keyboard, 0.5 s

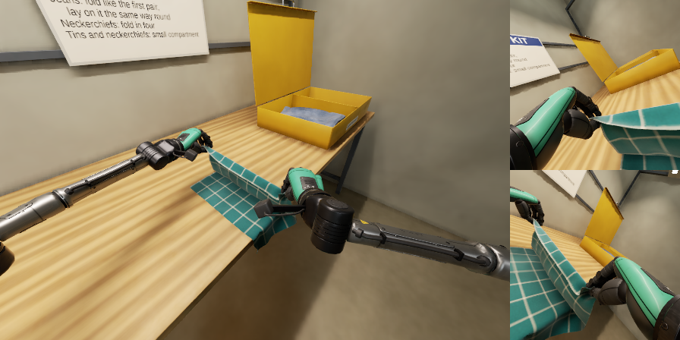R 87 343 366, -11 85 52, 9 -51 86, 0, tips 14 44 124, 25 49 125, 4 51 127, -13 47 122, -28 49 110. L -174 343 602, 33 76 56, -19 64 -75, 0, tips 15 -44 122, 21 -57 125, 4 -57 124, -13 -53 122, -28 -54 109. Base. Head 0 28. Camera 1291, 0 59 80, 100 0 0

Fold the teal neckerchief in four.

R> a22 f26 s26 i2 l1 L> a22 f27 s26 e2 j1
